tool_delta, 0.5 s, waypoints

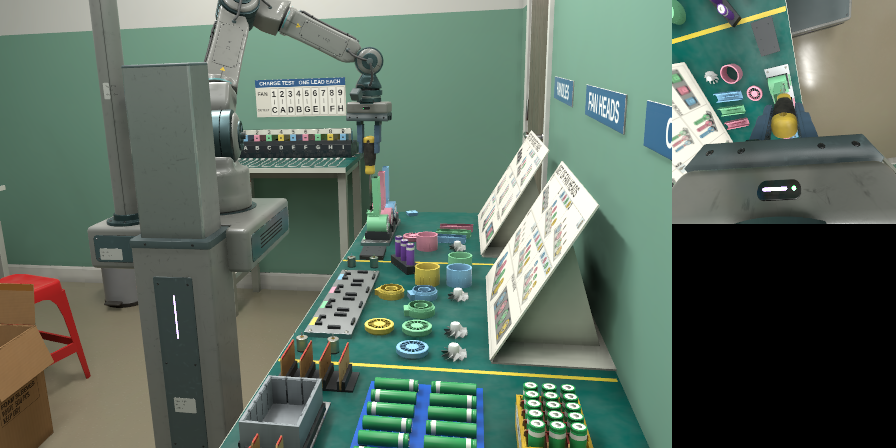R 80 227 1704, -2 100 -1, -94 -1 33, 31. Base. Camera 1285, -1 24 97, 100 4 0

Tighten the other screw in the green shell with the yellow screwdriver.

R500505471500500499469 B500500500
